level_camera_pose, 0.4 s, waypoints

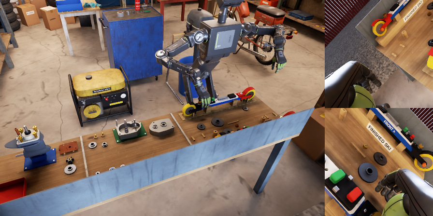R 303 984 1251, 0 100 1, 60 1 -80, 52, tips 16 10 125, 21 77 125, 4 77 125, -13 77 122, -28 79 109. L 873 865 1524, -1 100 -1, -11 1 99, 23, tips 15 -21 125, 15 -73 126, 6 -43 74, -10 -40 66, -21 -39 59. Base. Camera 1089, 1 64 77, 100 -1 0
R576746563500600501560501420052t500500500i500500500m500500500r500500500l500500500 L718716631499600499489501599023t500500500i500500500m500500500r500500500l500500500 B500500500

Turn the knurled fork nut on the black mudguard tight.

R576746558500600501560500420039t497513499i500501500 L719716631499600499488501599022i499500500
